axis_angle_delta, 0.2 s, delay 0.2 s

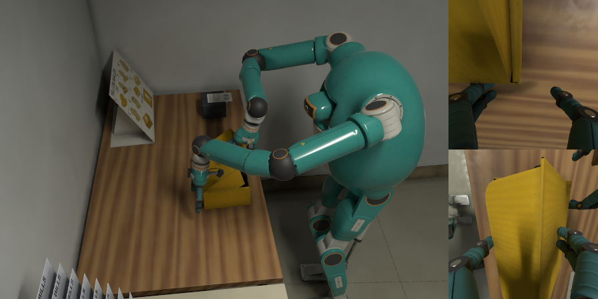R 438 26 136, 31 3 -95, 95 8 31, 100, tips 0 -54 145, 12 63 146, -12 63 146. L 593 143 72, 14 0 -99, -4 100 0, 90, tips 0 54 146, 12 -53 147, -12 -53 147. Base. Camera 548 1348 1238, -4 -78 -62, -100 7 -3

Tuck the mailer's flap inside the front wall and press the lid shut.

right position: 3.0 0.3 -0.9; rotation: -0.03 1.00 -0.01 7.4; gripper: 8.4; thumb: 0.0 0.6 0.1; index: 0.0 -0.2 0.0; middle: 0.0 0.0 0.1
left position: 0.0 0.0 0.0; rotation: -0.10 0.73 -0.68 0.1; gripper: 9.0; thumb: 0.0 -0.1 0.0; index: 0.0 0.0 0.0; middle: 0.0 0.0 0.0
base: 0.0 0.0 0.0
